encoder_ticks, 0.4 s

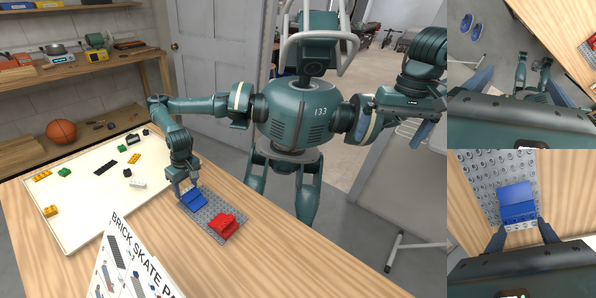R joints 71 82 -67 126 -90 95 -18, 341 -341 46, 0 0 -100, 88 -47 0, 63. L joints -18 135 62 111 -37 100 -122, 295 193 321, 0 0 -100, 0 -100 0, 110. Torso joints 267. Base. Camera 825 -71 626, -77 -21 -60, -26 97 0
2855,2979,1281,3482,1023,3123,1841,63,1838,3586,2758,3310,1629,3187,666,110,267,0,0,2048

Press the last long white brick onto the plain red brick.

2865,2977,1292,3483,1037,3142,1844,86,1838,3587,2758,3308,1629,3188,665,110,267,0,0,2048
